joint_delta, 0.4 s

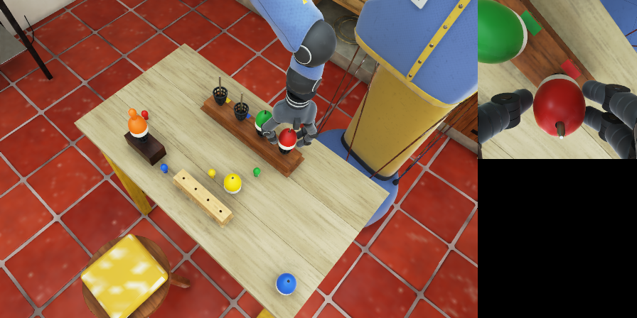R joints 109 23 -116 131 -65 2 48, 534 -39 121, 0 0 -100, -83 56 0, 51, tips 0 -37 177, 15 35 179, -15 36 178. Torso joints 734. Base. Camera 981 293 992, -30 -36 -88, -80 60 2

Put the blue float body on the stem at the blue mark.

R520505517506491526506505t500497500i500504500m500503500 B500500500
